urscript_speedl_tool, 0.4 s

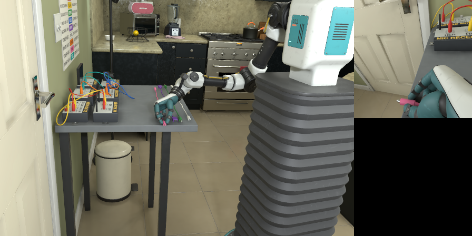R -27 475 1255, 10 68 -72, -99 0 -14, 0, tips 16 36 124, 16 58 126, 7 44 67, -10 42 59, -22 41 53. Base. Camera 1338, 2 34 94, 100 -6 0

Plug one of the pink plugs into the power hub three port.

speedl(in_tool([0.022, 0.003, 0.023, 0.00, 0.00, 0.00]), a=5)
rq_move(254)
set_thumb([0.000, 0.000, 0.000])
set_index([0.000, 0.000, 0.000])
set_middle([0.000, 0.000, 0.000])
set_ring([0.000, 0.000, 0.000])
set_little([0.000, 0.000, 0.000])
set_base([0.000, 0.000, 0.000])
